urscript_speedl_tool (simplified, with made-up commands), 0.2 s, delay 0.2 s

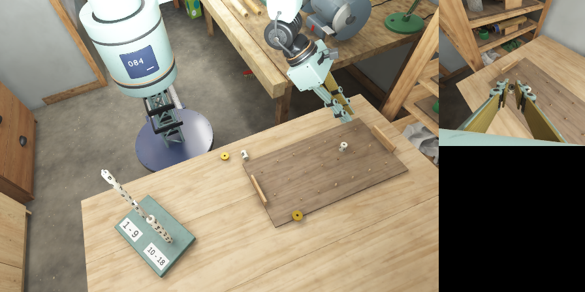R 325 695 590, 59 74 -31, -47 0 -88, 18. Camera 805, -10 81 58, 99 12 0

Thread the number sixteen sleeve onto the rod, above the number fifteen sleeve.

speedl(in_tool([-0.010, 0.194, -0.129, -0.21, -0.02, 0.23]), a=5)
rq_move(255)
